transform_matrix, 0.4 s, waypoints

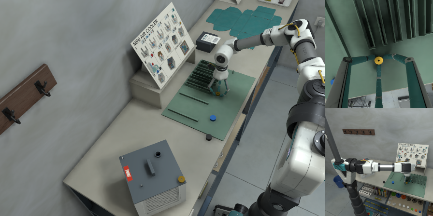R 450 -540 22, 0 0 -100, -72 -70 0, 29, tips 0 -20 200, 19 11 199, -19 11 199. Base. Camera 146 506 1217, 36 -52 -78, -87 -49 -7
matrix: 0.696 -0.718 0.003 0.450 -0.718 -0.696 0.004 -0.540 0.000 -0.005 -1.000 0.022; gripper: 0.029; thumb: 0.000 -0.020 0.200; index: 0.019 0.011 0.199; middle: -0.019 0.011 0.199
base: 0.000 0.000 0.000

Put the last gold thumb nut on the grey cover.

matrix: 0.696 -0.718 0.005 0.451 -0.718 -0.696 0.003 -0.540 0.001 -0.006 -1.000 0.021; gripper: 0.008; thumb: 0.000 -0.014 0.199; index: 0.015 0.008 0.198; middle: -0.013 0.008 0.199
